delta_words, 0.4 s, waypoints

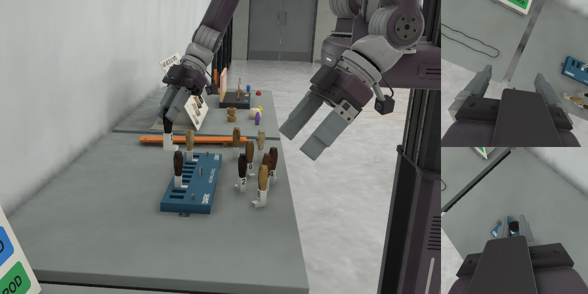R -123 252 1084, -41 76 -51, -78 0 62, 22. L 132 197 697, -61 79 -10, -18 -1 98, 94. Base. Camera 474, 1 29 96, 100 -3 0

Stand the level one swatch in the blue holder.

R right 16 down 76 near 45 tipnear 1 ccw 13 close 10 L right 0 tipaway 0 B500500500
